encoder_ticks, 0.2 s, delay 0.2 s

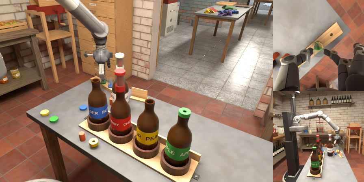R joints -26 73 -27 71 30 49 -68, 716 128 70, 4 4 -100, 75 66 6, 30, tips 0 -28 174, 30 114 165, 0 26 177, -30 114 166. Torso joints 876. Camera -15 -685 612, 68 51 -52, 61 -79 3
1748,2882,1742,2860,2385,2607,1269,30,0,-28,174,30,114,165,0,26,177,-30,114,166,876

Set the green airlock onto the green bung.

1744,2825,1733,2894,2357,2632,1263,16,0,-10,168,30,101,174,0,-4,165,-30,101,174,876
